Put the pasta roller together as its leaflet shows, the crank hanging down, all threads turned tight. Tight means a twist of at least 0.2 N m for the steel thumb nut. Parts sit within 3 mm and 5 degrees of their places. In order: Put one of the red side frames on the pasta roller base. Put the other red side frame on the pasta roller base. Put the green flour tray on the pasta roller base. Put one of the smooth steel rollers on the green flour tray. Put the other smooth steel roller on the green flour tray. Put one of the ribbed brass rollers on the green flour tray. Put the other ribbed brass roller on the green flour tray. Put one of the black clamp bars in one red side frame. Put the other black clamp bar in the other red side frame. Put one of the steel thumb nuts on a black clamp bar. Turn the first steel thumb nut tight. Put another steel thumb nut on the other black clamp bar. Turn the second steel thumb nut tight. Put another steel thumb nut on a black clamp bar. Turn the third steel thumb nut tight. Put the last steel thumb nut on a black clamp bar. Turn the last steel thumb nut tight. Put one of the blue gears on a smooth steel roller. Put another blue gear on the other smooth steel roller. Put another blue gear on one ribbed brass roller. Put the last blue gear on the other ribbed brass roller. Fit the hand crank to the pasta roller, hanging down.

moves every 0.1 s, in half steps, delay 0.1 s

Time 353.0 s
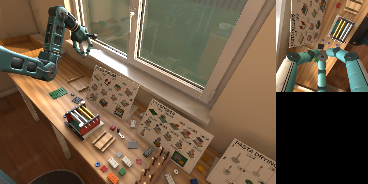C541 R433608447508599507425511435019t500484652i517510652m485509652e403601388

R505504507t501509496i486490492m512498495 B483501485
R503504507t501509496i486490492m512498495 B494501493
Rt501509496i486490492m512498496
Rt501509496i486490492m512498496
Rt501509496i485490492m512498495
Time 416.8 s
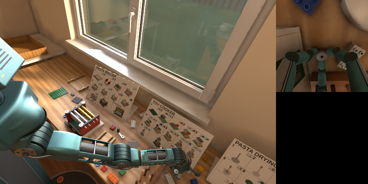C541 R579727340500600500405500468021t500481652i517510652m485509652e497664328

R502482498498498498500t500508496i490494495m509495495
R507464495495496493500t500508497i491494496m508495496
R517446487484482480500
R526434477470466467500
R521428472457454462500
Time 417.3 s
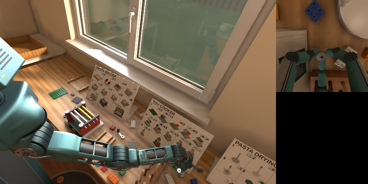C541 R582718338511599492409507459020t500482652i517510652m485509652e495667328

R510424472447446462500t500509496i490493495m510494495
R499424477439444462500t500510495i488492493m511493494
R491424486434444465500t500511495i487492493m512492493
R482422496431444468500i487492493
R479422503429446470500i487492493
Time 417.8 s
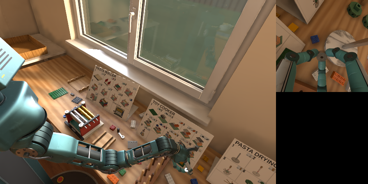C541 R584697331555574462444499417020t500482652i516509652m485509652e484681329

R472426516426446471500i487492493
R465430529426446473500
R458438542426446475500
R453446553425444477500
R446458566427444480500
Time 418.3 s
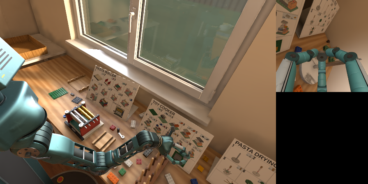C541 R574676340592523469487443419020t500482652i516509652m485509652e469694332

R438470574426444482500i488491493
R429488581428442484500i488491493m512492494
R422508585431440487500i488491493m512492494
R416534582434440492500i488491493m512492493
R416554574440444495500i488491493m512492493
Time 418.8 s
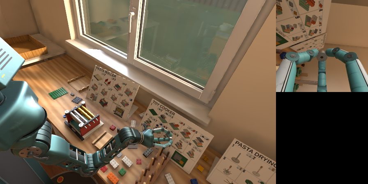C541 R556673361599503511506407464020t500482652i516509652m485509652e457701333

R426570557449454501500i488491493m512492493
R438574540459464507500i488491494m511492494
R456568521473476510500i488491494m511492494
R472556508484486509500i488491494m511492494
R487532503492494507500i488491493m511492494
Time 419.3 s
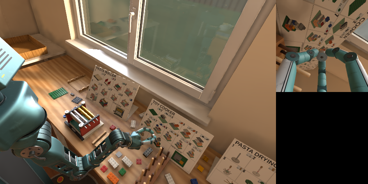C541 R538693373589517542516402507020t500482652i516509652m485509652e442706329

Ri488491493m511492494
R500500500i488491493m511492494
R500500498500500500500i488491493m511492494
Ri488491493m511492494
Ri488491493m511492494
R500496500i488491493m511492494
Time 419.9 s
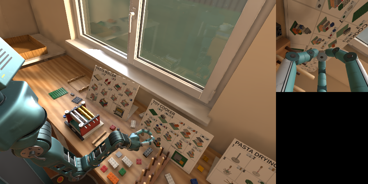C541 R538694373589519542517402508019t500482652i516509652m485509652e442706329

R500488500i489491493m511492494e502492500
R500480500i489491493m511492494e502482500
R500474500i489491494m511492494e500472500
R500466500i489490494m511491494e498466500
R500460500i489490494m511491494e500460500
